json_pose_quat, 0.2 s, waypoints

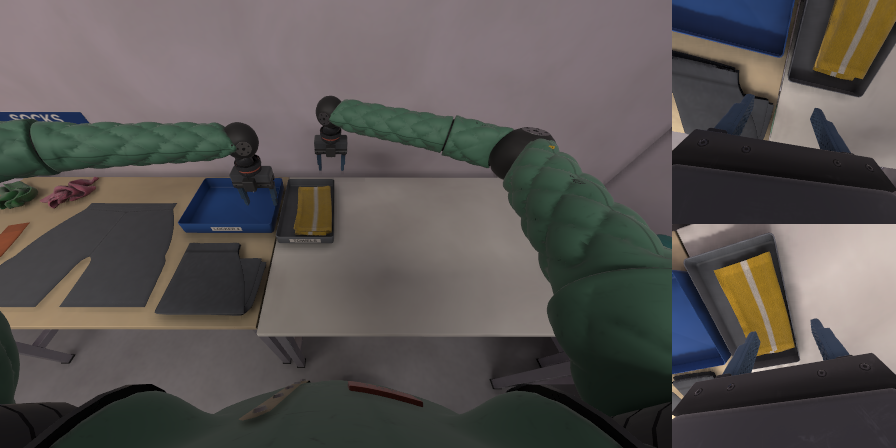R 860 20 227, 9 0 -100, 0 -100 0, 72. L 674 245 225, 1 0 -100, 0 -100 0, 80. Base. Head 0 49. Camera 144 3 727, 65 0 -76, 0 -100 0
{"right": {"position": [0.860, 0.020, 0.227], "rotation": [0.000, 0.999, 0.000, 0.046], "gripper": 0.072}, "left": {"position": [0.674, 0.245, 0.225], "rotation": [0.000, -1.000, 0.002, -0.003], "gripper": 0.080}, "base": [0.000, 0.000, 0.000], "head": [0.000, 0.850]}

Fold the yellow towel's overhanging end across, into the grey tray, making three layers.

{"right": {"position": [0.836, -0.015, 0.235], "rotation": [0.001, 0.999, 0.000, 0.037], "gripper": 0.075}, "left": {"position": [0.665, 0.252, 0.235], "rotation": [0.001, -1.000, 0.002, 0.000]}, "head": [0.000, 0.847]}
